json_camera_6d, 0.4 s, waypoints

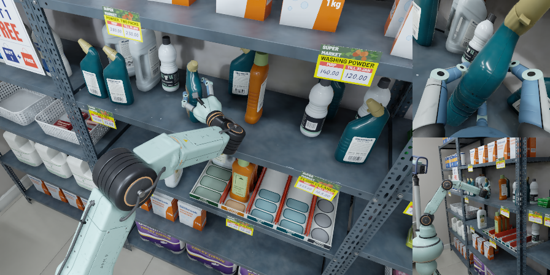R -40 -154 1022, -42 -62 66, 91 -30 30, 64, tips 0 -30 149, 36 26 146, -38 25 147. Base. Camera 1071, 0 -72 -69
{"arm": {"position": [-0.040, -0.154, 1.022], "rotation": [-0.015, -0.723, -0.691, 0.905, -0.303, 0.298], "gripper": 0.064, "thumb": [0.000, -0.030, 0.149], "index": [0.036, 0.026, 0.146], "middle": [-0.038, 0.025, 0.147]}, "base": [0.000, 0.000, 0.000]}

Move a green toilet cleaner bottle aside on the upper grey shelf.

{"arm": {"position": [-0.038, -0.152, 1.023], "rotation": [-0.014, -0.725, -0.689, 0.906, -0.301, 0.299], "gripper": 0.060, "thumb": [0.000, -0.037, 0.148], "index": [0.053, 0.036, 0.146], "middle": [-0.054, 0.034, 0.147]}, "base": [0.000, 0.000, 0.000]}
